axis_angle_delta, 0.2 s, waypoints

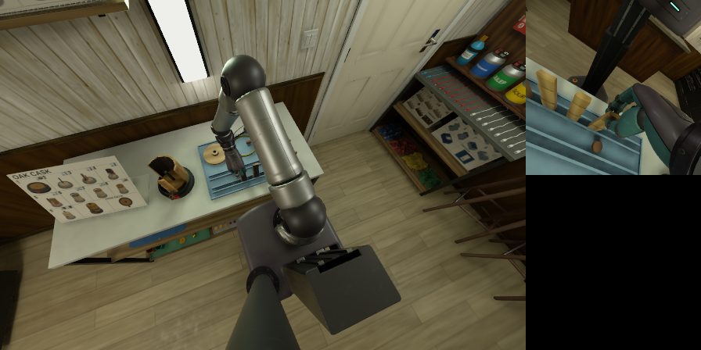R 409 88 148, 0 -10 -99, -100 1 0, 7, tips 15 33 124, 24 55 126, 6 56 125, -10 40 61, -21 40 55. Base. Camera 1 133 918, 41 -15 -90, -35 -94 0

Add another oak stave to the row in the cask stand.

position: 0.0 0.1 2.3; rotation: 0.17 0.86 -0.47 0.5; gripper: 0.0; thumb: 0.1 1.0 -0.3; index: -0.1 -0.6 -0.2; middle: 0.0 -0.4 -0.2; ring: 0.0 0.1 -0.4; little: 0.1 0.1 -0.2
base: 0.0 0.0 0.0
